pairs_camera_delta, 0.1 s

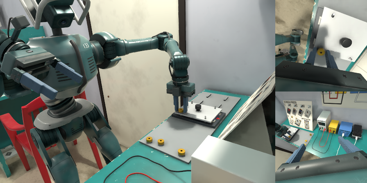R -171 -17 443, 85 53 4, -16 33 -93, 110. L 192 77 827, 10 93 35, 78 14 -60, 30. Base. Camera 1234, -10 -93 -35

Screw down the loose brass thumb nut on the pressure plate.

R: position x=+0 y=+0 z=+0 | L: position x=+0 y=+0 z=+0 rotation rx=-1.4 ry=-13.0 rz=-4.9 grip=-14 | base forward=+0 left=+0 turn_left=+0.0
